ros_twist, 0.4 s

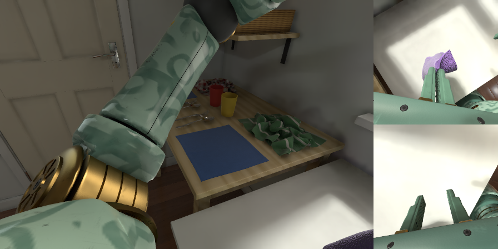R 450 -217 199, -1 0 -100, -87 -50 1, 39. L 494 76 391, 32 -24 -92, -70 -72 -6, 4. Base. Head 69 31. Camera 180 82 483, 31 80 -52, 93 -36 0

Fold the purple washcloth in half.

right_twist: {linear: {x: 0.000, y: 0.000, z: 0.000}, angular: {x: 0.00, y: 0.00, z: 0.00}}
right_gripper: {position: 0.039}
left_twist: {linear: {x: 0.000, y: 0.000, z: 0.000}, angular: {x: 0.00, y: 0.00, z: 0.00}}
left_gripper: {position: 0.006}
cmd_vel: {linear: {x: 0.002, y: -0.208}, angular: {z: 0.002}}
head: {pan: 0.00, tilt: 0.00}
